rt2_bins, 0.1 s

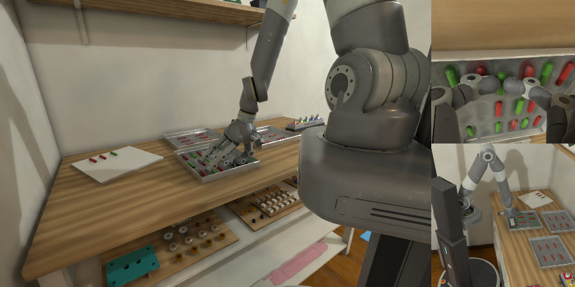R 386 -188 20, 28 1 -96, 60 78 18, 4, tips 0 -17 158, 30 115 165, 0 11 160, -30 114 165. Base. Camera 177 454 332, 37 -87 -32, -92 -38 -3

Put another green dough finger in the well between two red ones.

0 128 128 128 128 128 126 252 128 128 128 128 128 128 128 130 129 128 128 128 128 128 128
